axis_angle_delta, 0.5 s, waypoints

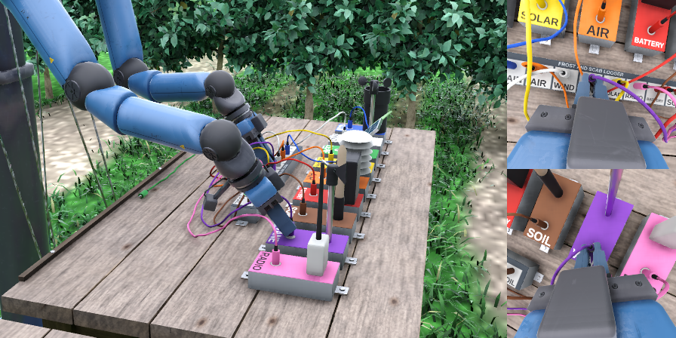R 715 -281 62, 47 33 -82, 57 -82 0, 12. L 585 69 62, 57 1 -82, 1 -100 0, 12. Base. Camera 971 -1377 582, -27 90 -34, 96 29 1

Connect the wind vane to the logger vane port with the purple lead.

right position: -0.2 0.0 -2.0; rotation: -0.07 1.00 0.04 2.3; gripper: 0.0
left position: -0.1 0.0 -2.1; rotation: 0.23 0.97 0.00 2.4; gripper: 0.0
base: 0.0 0.0 0.0
